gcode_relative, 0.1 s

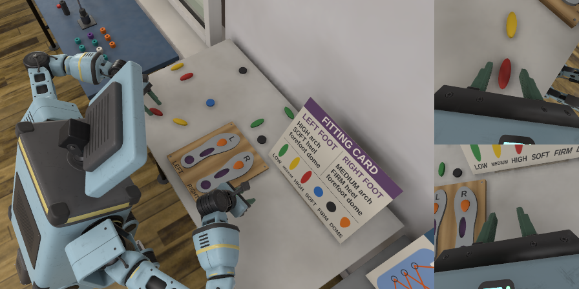R 516 -270 112, 68 8 -73, 12 -99 0, 39. L 438 301 33, 31 -57 -76, -88 -48 0, 53. Base. Camera 198 -644 1237, 26 46 -85, 85 -53 -3

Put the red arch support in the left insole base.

T2 G91 G1 X0.1 Y-0.4 Z-3.3
